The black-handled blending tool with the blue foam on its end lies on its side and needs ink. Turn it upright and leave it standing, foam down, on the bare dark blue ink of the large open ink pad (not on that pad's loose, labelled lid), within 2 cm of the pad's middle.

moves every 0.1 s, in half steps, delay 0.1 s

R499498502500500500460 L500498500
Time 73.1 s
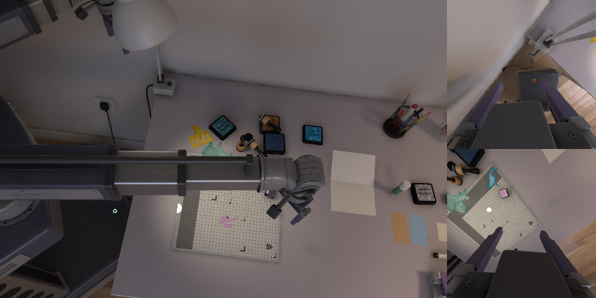C564 R555727316500600500562500422080e530664315 L433726450500600500562500422080e413664435

R498498515506508501500
R497496537515520502500
R498494556521530503500
R497492563525534505500
R498490565527534506500
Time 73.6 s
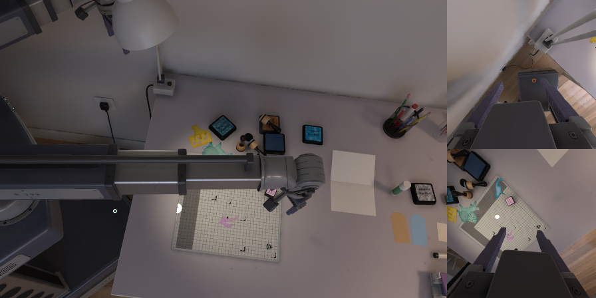C564 R555726323499600510551509414060e530664316 L433726450500600500562500422080e413664435

R496488564526534507500
R496486564525534509500
R494484563525534512500
R495482562525532512500
R495478562524532514500
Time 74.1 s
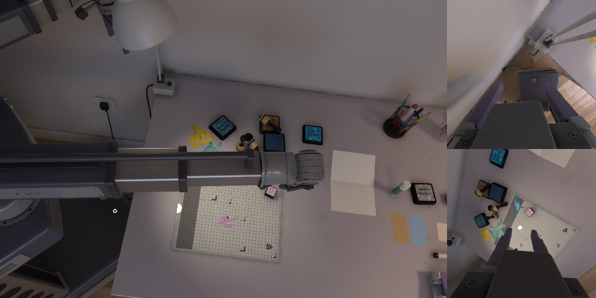C564 R554723340498594533520533408040e531664318 L433726450500600500562500422080e413664435

R495476562526532515500
R494474559525530516500
R495472557524530518500
R494470556525528521500
R494468556525528521500
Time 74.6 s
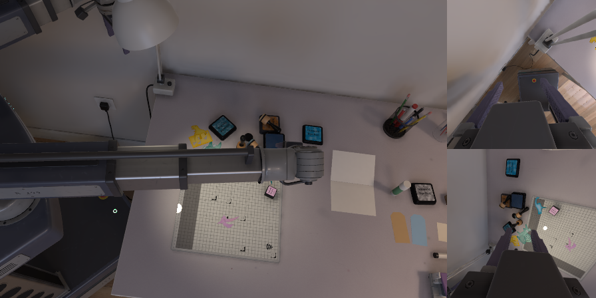C564 R553717354496585552491552415040e531664320 L433726450500600500562500422080e413664435

R493466553524528523500
R493464553523528524500
R494462552525526525500
R492460551525524525500
R493458549524522527500
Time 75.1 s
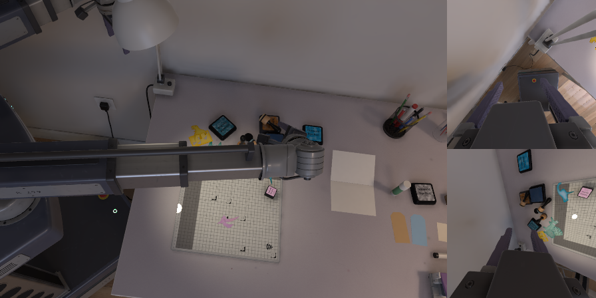C564 R552709367494572569461562432040e531664322 L433726450500600500562500422080e413664435

R492456546523522529500
R494456543523520529500
R494466531516514520500
R496480516510508510500
hold
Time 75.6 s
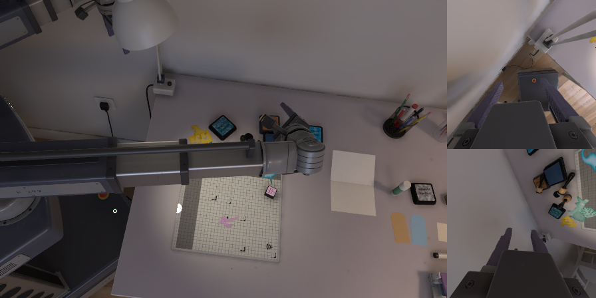C564 R551701376491559580441562448040e531664324 L433726450500600500562500422080e413664435

hold
hold
R500500500
R500504500e502506501 L497504501e500506500
R500514500e502516501 L497514501e500516500
R497524501e502526501 L499526502e500526500
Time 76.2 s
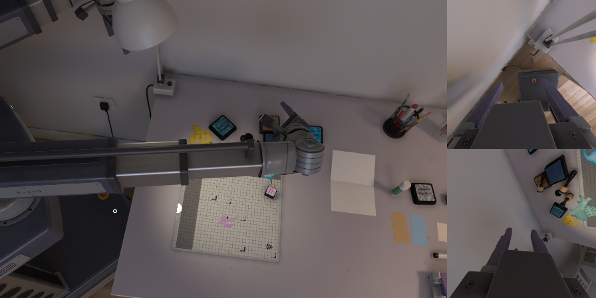C564 R551702376492559580441562448040e531665323 L433728450500600500562500422080e413665435

R497534501e502536501 L500534500e500536500
R499544502e502542501 L500544500e500542500
R500552500e503548504 L500552500e500548500
R500562500e502550505 L500562500e500550500
R498560499e501550503 L500560500e500550500
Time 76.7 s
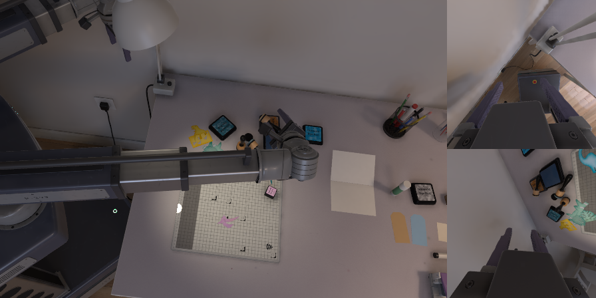C564 R551713376492560580441561448040e531675324 L433738451500600500562500422080e413675435

R500556500e501550503 L498560499e500550500
R500556500e502550501 L497562501e500550500
R500554500e502548501 L499562502e500548500
R497554501e502550501 L499560502e500550500
R497552501e502550501 L500560500e500550500
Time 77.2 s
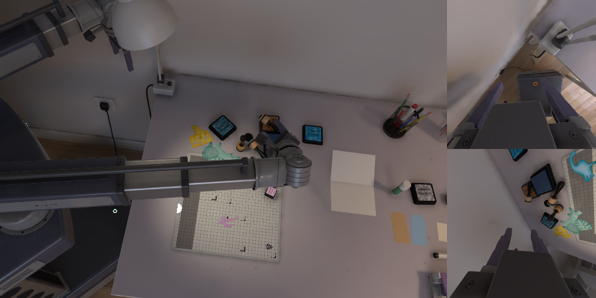C564 R551726376492560579441561447040e531688324 L433751451500600500562500422080e413688435

R498552499e502550501 L498560499e500550500
R500554500e502550501 L500560500e500550500
R500556500e503550502 L500562500e500550500
R500556500e503550504 L500562500e500550500
R500554500e502548501 L498560499e500548500
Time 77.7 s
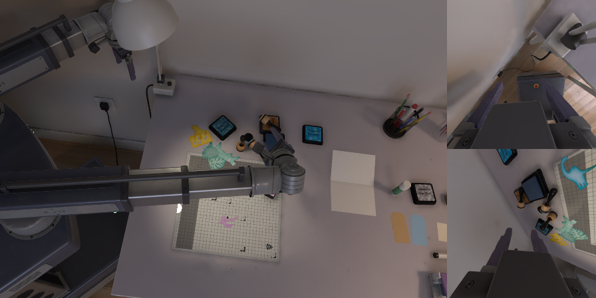C564 R551739376492561579441561447040e531700324 L433763450500600500562500422080e413700435

R500554500e502550501 L497562501e500550500
R497552501e502550501 L499560502e500550500
R497554501e502550501 L499562502e500550500
R498554499e502550501 L500560500e500550500
R500554500e503550502 L500562500e500550500
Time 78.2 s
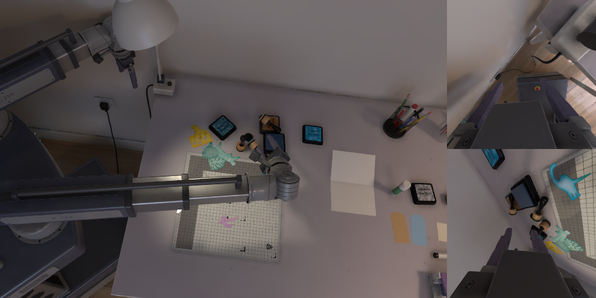C564 R551751376492560579441561447040e531713324 L433776451500600500562500422080e413713435

R500554500e502550501 L500560500e500550500
R500550500e502550501 L500558500e500550500
R500544500e502550497 L498552499e500550500
R500536500e502544497 L498542499e500544500
R499524502e501528498 L500528500e500528500
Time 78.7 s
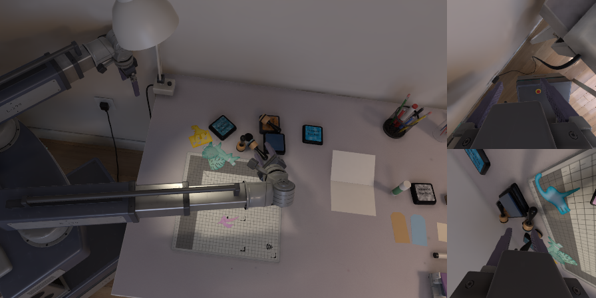C564 R551761376492559580441562448040e531723324 L433787450500600500562500422080e413723435

R497510501
hold
hold
R500498500
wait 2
R493506512494498515500
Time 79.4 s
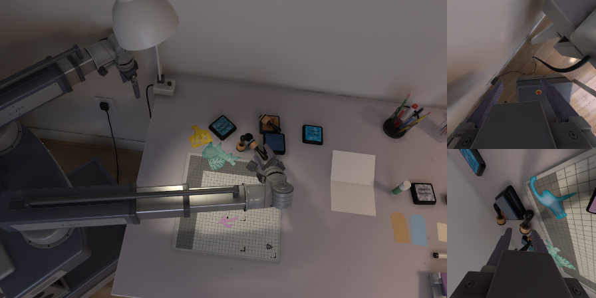C564 R551764376492559580441562448040e531727323 L433789450500600500562500422080e413727435

R485512526487498527500
R482518536480496535500
R480520535479496534500
R484524528474498529500
R486526522474498522500
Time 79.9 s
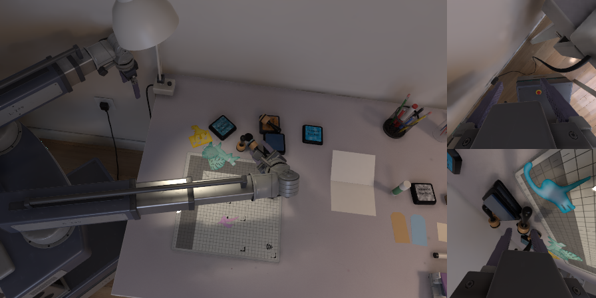C564 R548767381478564573431543441040e537727332 L433789450500600500562500422080e413727435

R490522513478498515500
R495516509483498509500
R498508503490500506500
hold
hold
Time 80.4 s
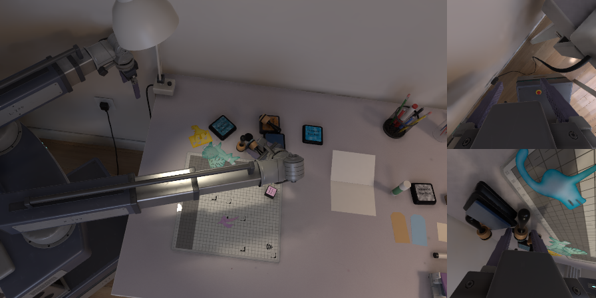C564 R546772385468572561427523435040e541727342 L433789450500600500562500422080e413727435

R500498500501500498460
hold
hold
hold
hold
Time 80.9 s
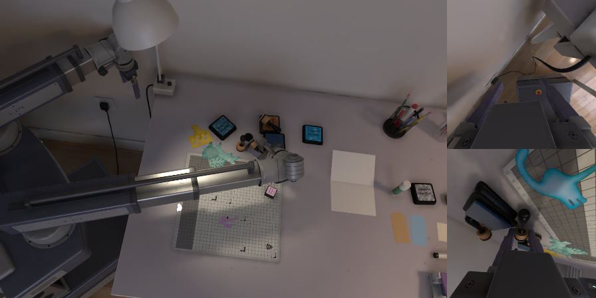C564 R546772385469572562428524435028e541727341 L433789450500600500562500422080e413727435

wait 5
R497498501
hold
hold
hold
R500488496511502492500
R501478489520504484500
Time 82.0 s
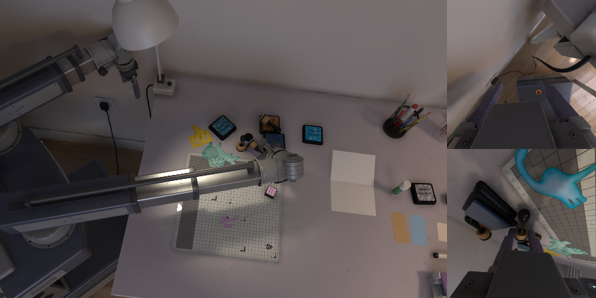C564 R546772385469572562428524435028e541727341 L433789450500600500562500422080e413727435

R503474483526504474500
R504476484525502468500
R506482490520498465500
R505486491514494462500
R506492494511492460500
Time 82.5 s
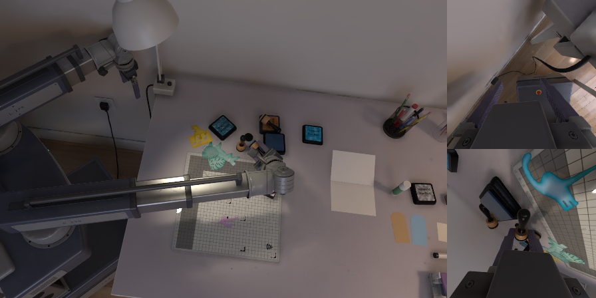C564 R547767382486565575436552443028e530727331 L433789450500600500562500422080e413727435

R505494496508490461500
R504496500504488461500
R503496502504488461500
R501496503502486460500
R500496504501486462500
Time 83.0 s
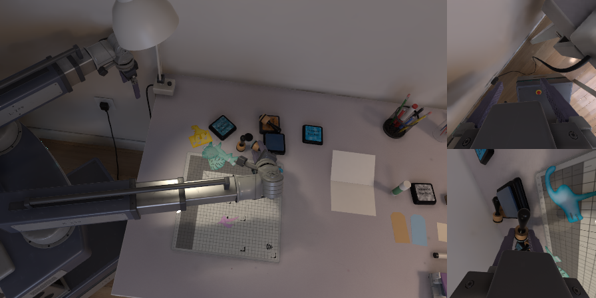C564 R548766381500563577463572441028e523727329 L433789450500600500562500422080e413727435

R502496505499486461500
R502494508499488461500
R502492508499488461500
R501490507499486461500
R503488506499486461500
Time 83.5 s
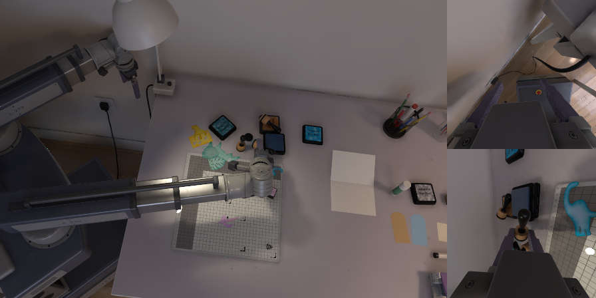C564 R549765383512562578495579438028e516727330 L433789450500600500562500422080e413727435

R503486506499488461500
R505486507499488461500
R504484505497488460500
R507484504497488460500
R509482505496490461500
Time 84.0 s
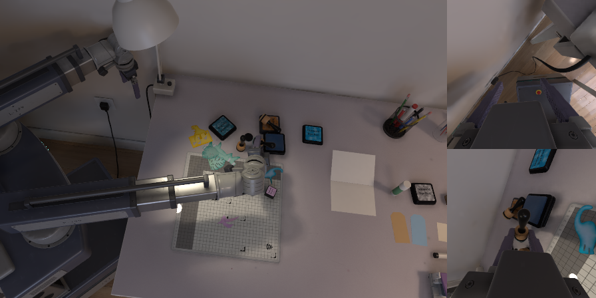C564 R550763384523557579528574438028e510727331 L433789450500600500562500422080e413727435

R510484506495490460500
R511484504495490460500
R514486503492488461500
R517486503492488461500
R518488501489488462500
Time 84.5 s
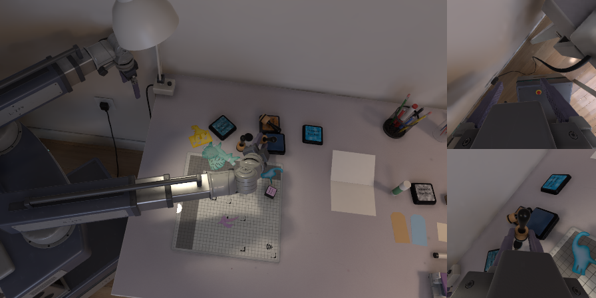C564 R553759385534552579555557439028e507727332 L433789450500600500562500422080e413727435

R518490501487490463500
R520492502485490462500
R521494503484490463500
R522494501483488465500
R522496501483488465500
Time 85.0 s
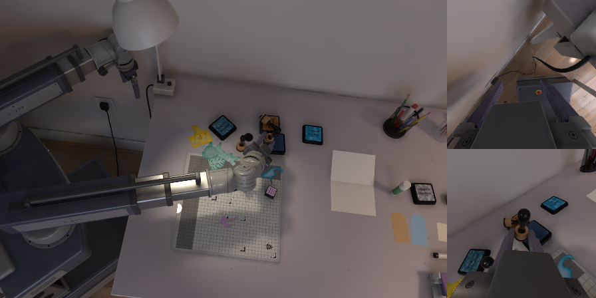C564 R558758385542549576575528440028e507727333 L433789450500600500562500422080e413727435

R525496500480488466500
R522498501481490469500
R516498500487494479500
hold
hold
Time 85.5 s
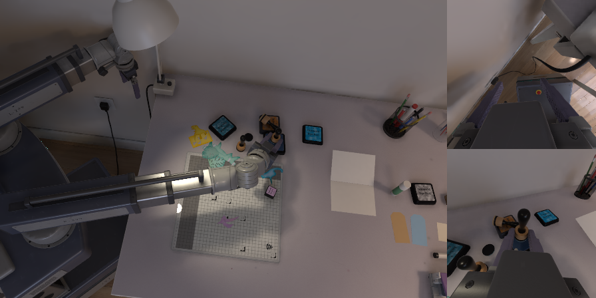C564 R563757385548549573583502444028e508727335 L433789450500600500562500422080e413727435

hold
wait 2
R500510504494500503500
R501522507490500506500
R504528509486500508500
R503526506488500509500
